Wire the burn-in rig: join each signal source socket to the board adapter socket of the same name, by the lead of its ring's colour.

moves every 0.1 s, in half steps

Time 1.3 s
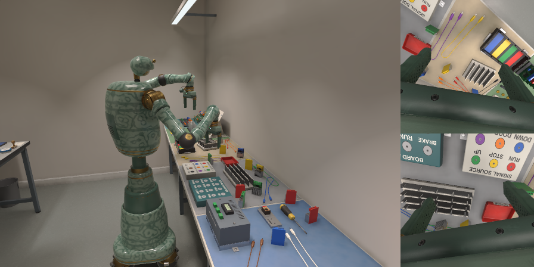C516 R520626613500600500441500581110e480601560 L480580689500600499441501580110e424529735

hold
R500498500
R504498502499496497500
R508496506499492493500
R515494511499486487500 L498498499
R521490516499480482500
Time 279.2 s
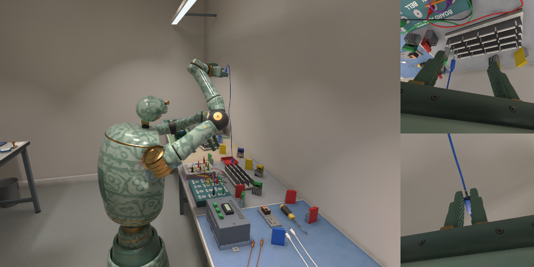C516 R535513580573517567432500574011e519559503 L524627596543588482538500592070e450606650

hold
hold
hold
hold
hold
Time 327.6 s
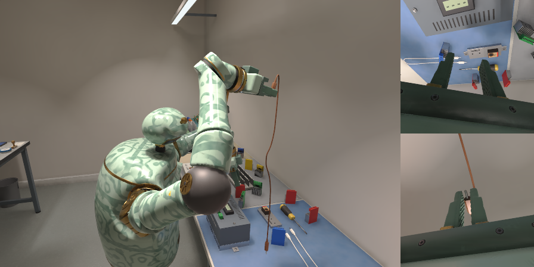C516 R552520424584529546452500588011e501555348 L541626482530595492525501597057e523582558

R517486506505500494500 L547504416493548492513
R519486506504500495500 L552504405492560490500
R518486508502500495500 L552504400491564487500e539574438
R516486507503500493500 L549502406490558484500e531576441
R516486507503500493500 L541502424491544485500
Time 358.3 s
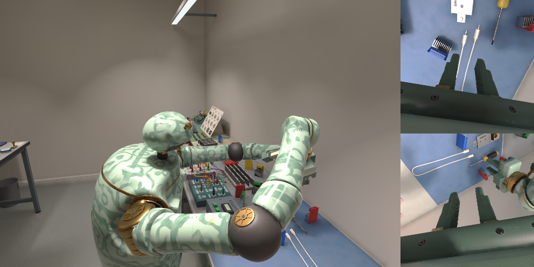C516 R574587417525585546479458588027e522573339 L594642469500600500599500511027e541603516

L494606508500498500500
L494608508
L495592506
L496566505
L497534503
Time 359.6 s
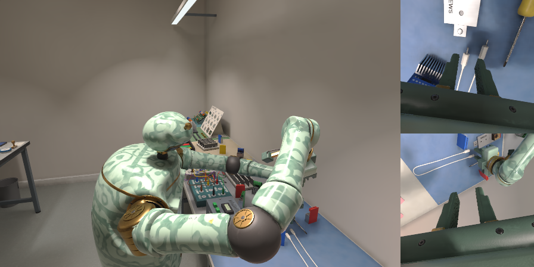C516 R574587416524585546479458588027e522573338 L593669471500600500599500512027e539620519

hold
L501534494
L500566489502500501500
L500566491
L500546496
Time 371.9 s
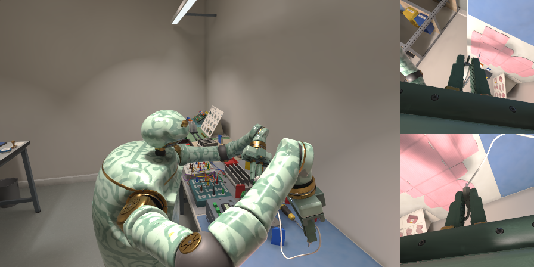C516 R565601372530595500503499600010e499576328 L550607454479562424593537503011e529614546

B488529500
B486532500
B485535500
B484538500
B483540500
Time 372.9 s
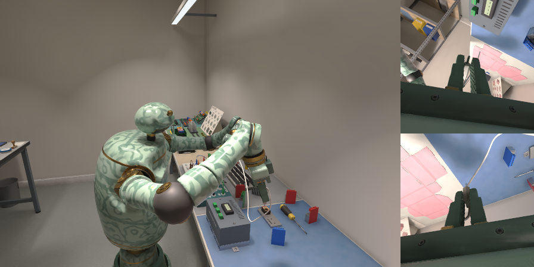C516 R548601416530595500503499600010e482576371 L533607498479562424593536503011e512614590

B477552500
B477553500
B477554501
B477556500
B476557500
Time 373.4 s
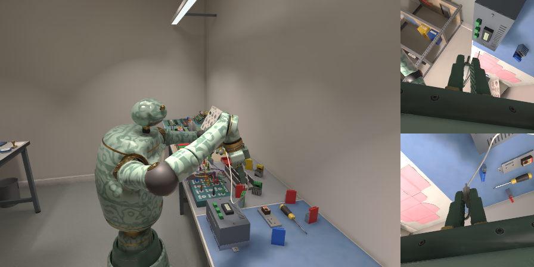C516 R537601445530595500503499600010e470576401 L521607528479562424593536504011e500614620

B476557500
B476556500
B476556500
B476556500
B476556500
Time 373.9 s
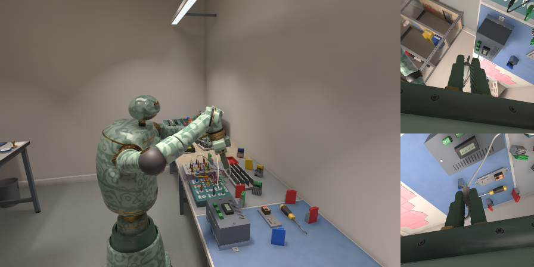C516 R524601477530595500503499600010e458576432 L509607559479562424593536504011e488614651

B477554500
B477554501
B477553501
B478551500
B479550500
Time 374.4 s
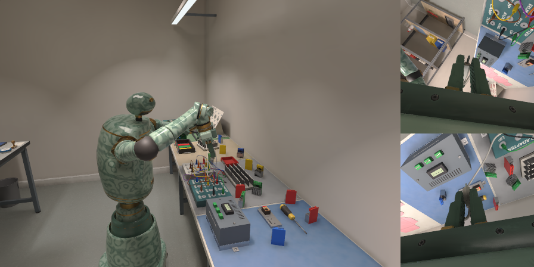C516 R513601507530595500503499600010e447576462 L497607589479562424593536504011e476614681

B480548500
B480546500
B481543500
B483542500
B484539500
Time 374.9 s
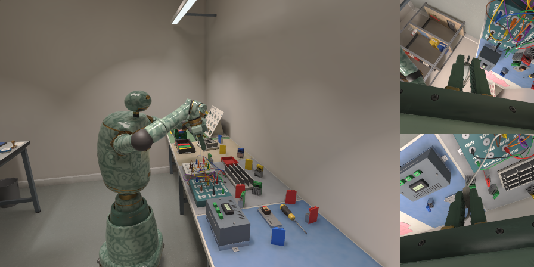C516 R503601532530595500503499600010e437576487 L487607614479562424593536504011e466614706

B485536500
B486533500
B487530500
B488527500
B490524500
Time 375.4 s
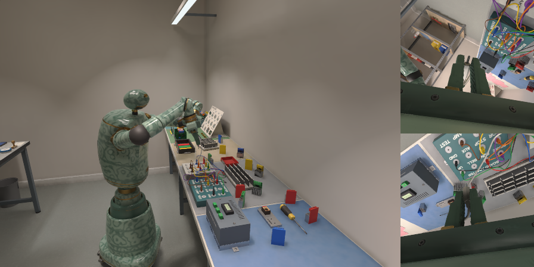C516 R496601549530595500503499600010e430576505 L480607632479562424593536504011e460614724

B491520500
B493517500
B494514500
B496510500
B497506500
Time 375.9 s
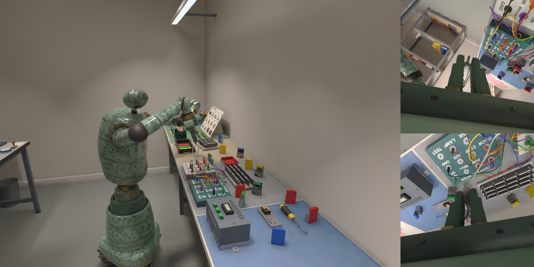C516 R493601558530595500503499600010e426576514 L477607641479562424593536504011e456614732

B499503500
hold
hold
hold
hold
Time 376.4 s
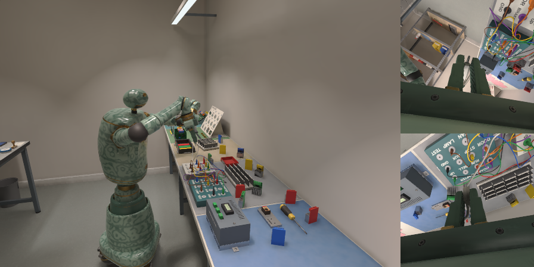C516 R492601559530595500503499600010e426576514 L477607641479562424593536504011e456614733

hold
hold
R503538503 L498512514500494500500
R508580506 L497526531502488501500
R511604509 L497536545502482501500
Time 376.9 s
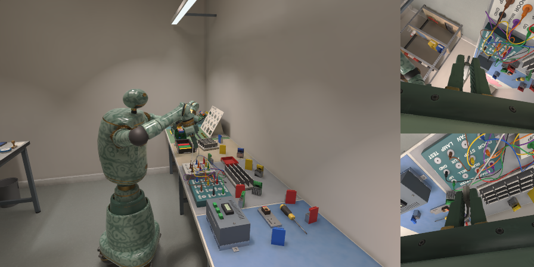C516 R494613560530595500503500600010e427580513 L476611646483562423593537510011e453616737

R509612509 L497540551503478499500
R507616508 L495540550503478499500
R506614507 L495534544502480501500
R505616504 L498528534502486501500
R503614503 L497520525500492500500
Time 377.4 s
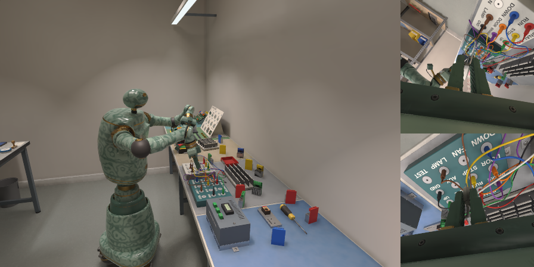C516 R496645561529596499503500600010e429594511 L476620657497563423589536526011e441621750

R500598500 L498510514500496500500
R497576501501498498500
R497552501
R498534499
R498518499
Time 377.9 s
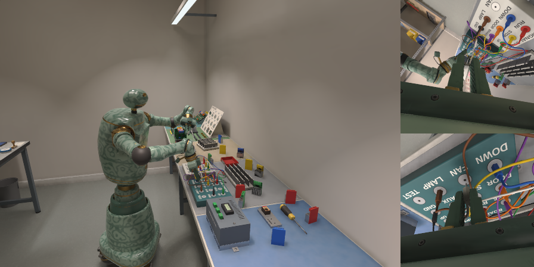C516 R496661561530595500503500600010e429603511 L475621658498563423589536527011e439622752

hold
hold
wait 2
R503502499
R507506499
R505508498
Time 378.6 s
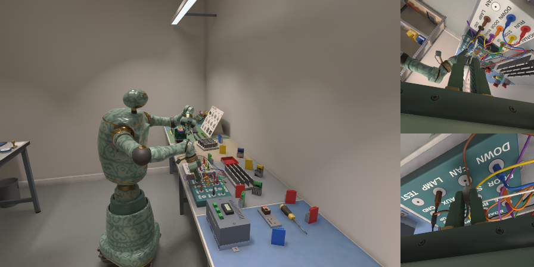C516 R497663561530595500503500600010e429604511 L475621658498563423589536527011e439622752

R501510498
R498514499
R500514500
R500510500
hold
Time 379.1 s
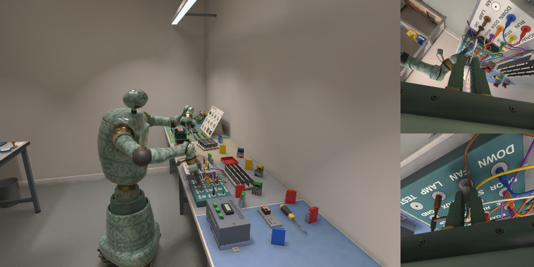C516 R497665561530595499503500600010e429605511 L475621658498563423589536527011e439622752

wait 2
R499504502
R499512502
R500526500501500503500
R502534501
R502528501
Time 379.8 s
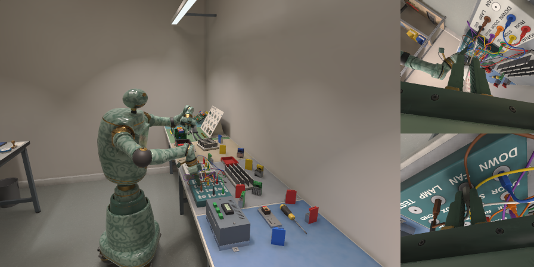C516 R498668561530595499503500600010e430606512 L475621659498563423589536527011e439622752

hold
hold
R500510500
R500498500500500500517
R499496502
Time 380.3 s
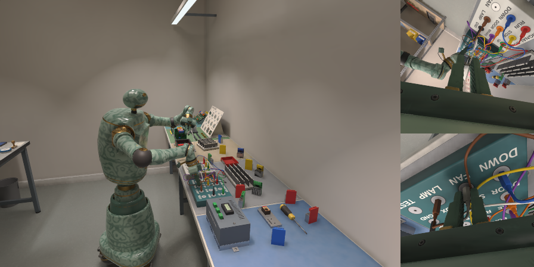C516 R498668561530595499503500600026e430606512 L476621658498563423589536527011e439622752

hold
hold
R498492499500500500513
R500458500
R500416500e497458497
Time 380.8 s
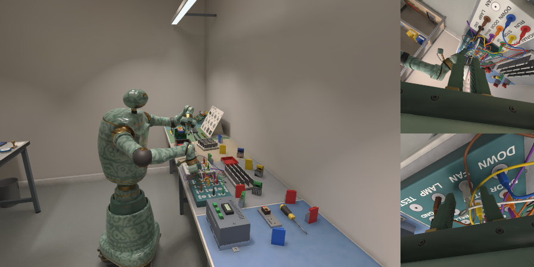C516 R498664561530595499503500600040e429605512 L476621658498563423589536527011e439622752

R500390500
R499382502502500501500
R492384518508498506500
R482390540517496512500
R470412572524496515500
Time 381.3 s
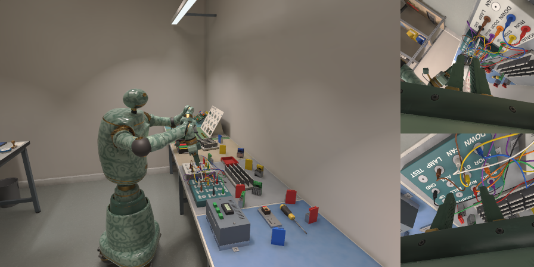C516 R495634565526596506501493600040e430591512 L476621658498563423589536527011e439622752

R458434597529494518500
R452458612532492521500
R448470619534492522500
R445476622534492522500
R445478622534492522500
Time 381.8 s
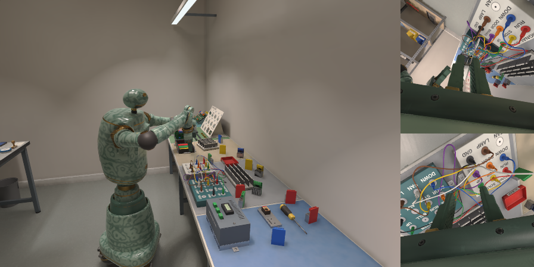C516 R483622594508593535499465594040e436586519 L476621658498563423589536527011e439622752

R444476624536492523500
R445476622534492522500 L499502497
R448476621531494518500 L498516479
R453478619528494517500 L498530462
R472492617522496514500 L499534458
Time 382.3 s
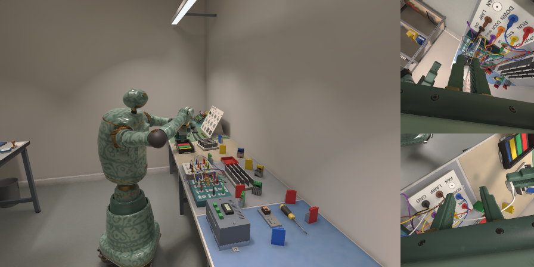C516 R469616627489580559501441581040e447588530 L475625654498563423589536527011e441624749

R494508609516498509500 L498528466500498500500
R516518577e535512558 L499514482
R527524543e522512539 L498504495
R520516518e510508518
Re504506506
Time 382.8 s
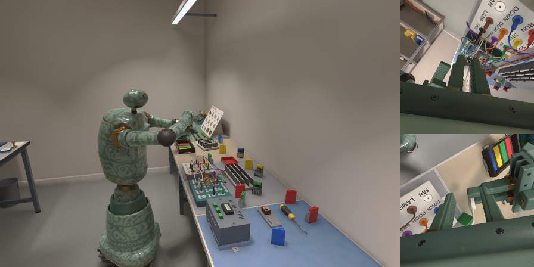C516 R472620644485575564503436577040e455591543 L475629649498563423589536528011e442627747

hold
hold
R513510510500498500487
R526522520
R530524520 L500500500
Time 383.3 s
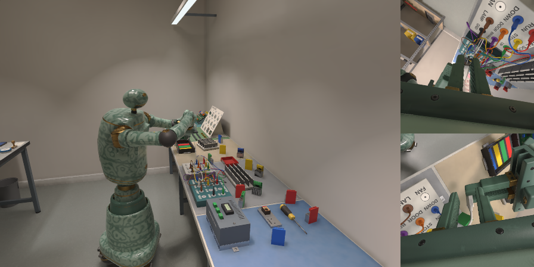C516 R475622646484575564502436577027e456593546 L475628649498564423589536528011e442627747

R525516513
R513508506
R504502502500500500473
hold
hold
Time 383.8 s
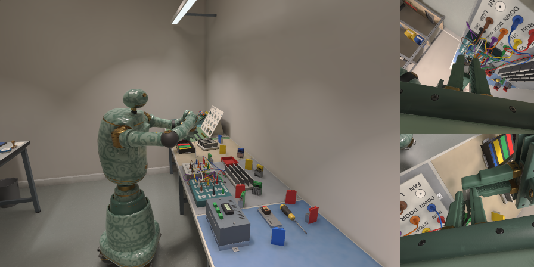C516 R478625648484575564502436577010e458595549 L475629649498563423589536528011e442627747

hold
L498498499501500498516
hold
hold
hold
L498496504
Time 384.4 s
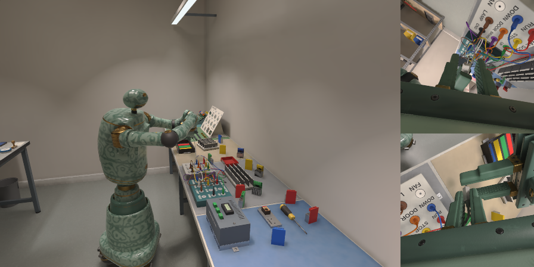C516 R478625648484575564502436577010e458595548 L475628649499564423589536528027e442627747

L499478526
R497506497495500498500 L501460551501498503500
R497540481473506481500 L503458571511492509500
R496580465449512466500 L503466580522482519500
R500600461431518454500 L504480588539464531500
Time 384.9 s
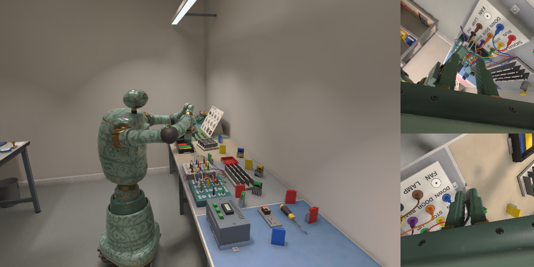C516 R478637643501591542499458591010e457589550 L476620666499572431581541542027e438616754

R508602464424518450500 L508496594553450539500
R510596474436516458500 L510506594558440537500
R507588484455510469500 L509510592560436532500
R503566493477504483500 L509510592561432525500
R499542497492502494500 L508508594558432517500
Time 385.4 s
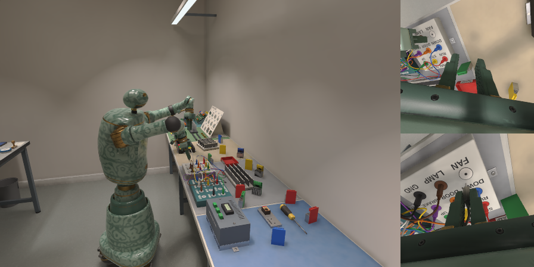C516 R480660639531595500502500600010e460580571 L478622691500597477529522593027e437596757

R496520498 L507506587549442509500
L505504570538458504500
L503502541522478501500
L501500513509492500500
hold
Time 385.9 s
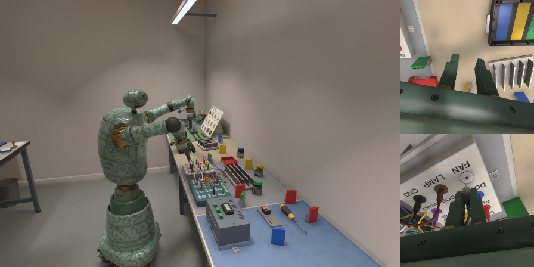C516 R480661639531595499503500600010e460582572 L479623704500600500502500600027e435588758

hold
hold
R500500500
R499504502
R498514504
R498518505
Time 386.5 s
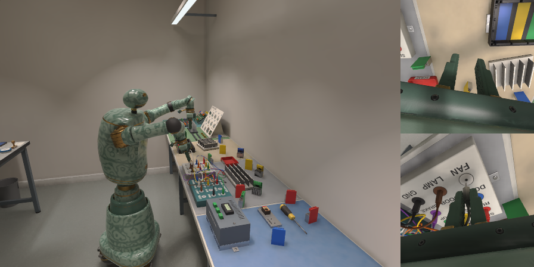C516 R480663639531595499503500600010e461583573 L479623704500600500503500600027e435588757

R498520504
R497514501
R498506499
L500500500
hold
hold
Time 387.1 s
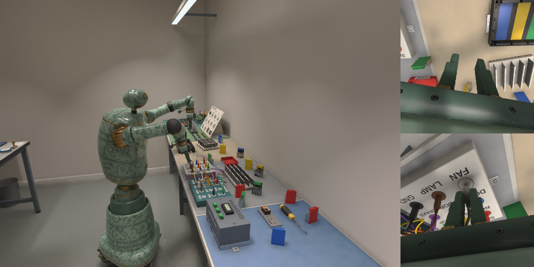C516 R480665639531595499503500600010e461585574 L479623703500600500503500600027e435588757

R500506500
R500512500
R500526500501500503500
R502536501
R502532501
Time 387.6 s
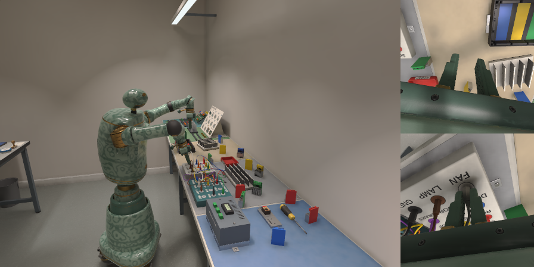C516 R480668639531595499503500600010e461587574 L479623703500600500503500600027e435588757

hold
hold
R500512500
R500500500500500500517
R498498499
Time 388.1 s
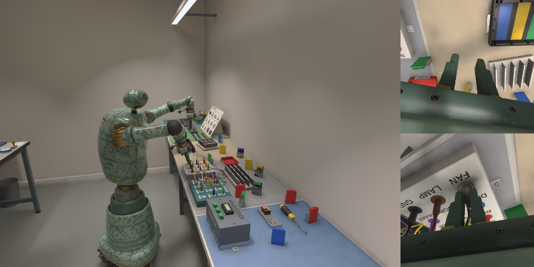C516 R480668639531595499503500600024e461586574 L480623704500600500503500600027e435588757

hold
hold
R500492500
R497460501
R494422499
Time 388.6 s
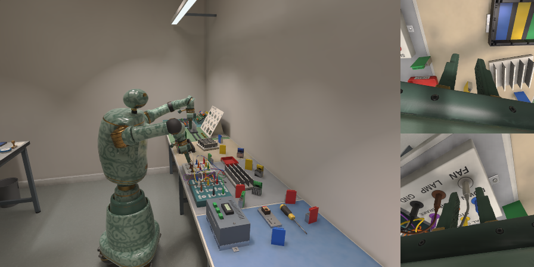C516 R480662639531595499503500600027e461584574 L480623704500600500503500600027e435588757

R487396501
R478388501
R469388501
R462394501
R462414501
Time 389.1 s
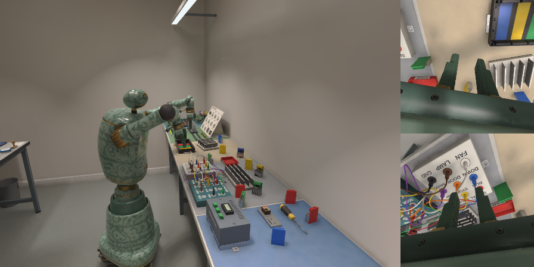C516 R472633640532595500502499600027e453564570 L479623704500600500503500600027e435588757

R471440500
R485468500
hold
hold
hold
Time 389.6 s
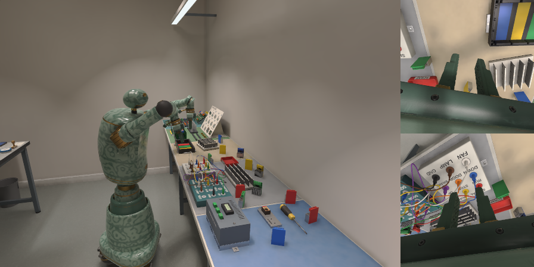C516 R469628640531595500502500600027e450558570 L479623704500600500503500600027e435588757

hold
hold
hold
hold
hold
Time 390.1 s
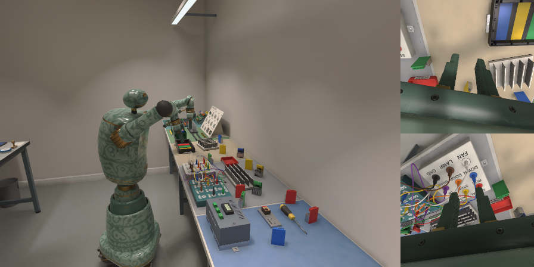C516 R469628640531595500502500600027e450558570 L479623704500600500503500600027e435588757

hold
hold
hold
hold
hold
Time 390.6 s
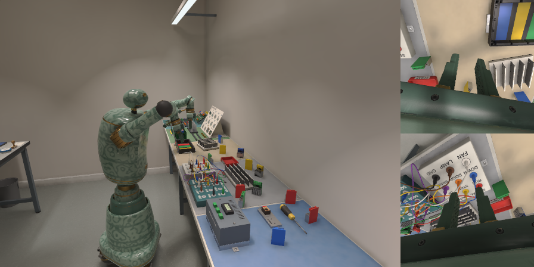C516 R469628640531595500502500600027e450558570 L479623704500600500503500600027e435588757

done
